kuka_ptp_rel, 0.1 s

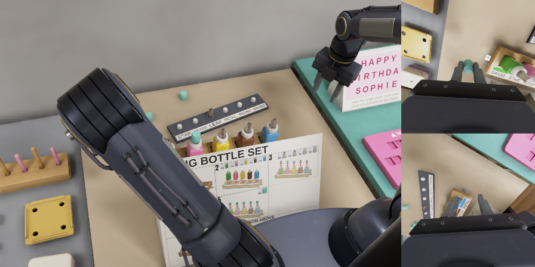R joints -31 30 -39 98 -2 57 57, 467 -227 232, 0 0 -100, -86 -51 0, 47. L joints 24 32 5 98 -30 47 14, 455 369 131, 0 0 -100, 25 -97 0, 24. Torso joints 572. Base. Camera -137 352 951, 59 -21 -78, -28 -96 5

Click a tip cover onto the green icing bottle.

L: PTP_REL {A1 -2.72, A2 -0.42, A3 0.63, A4 0.64, A5 -0.36, A6 1.01, A7 1.33}
L: GRIP(0.3)
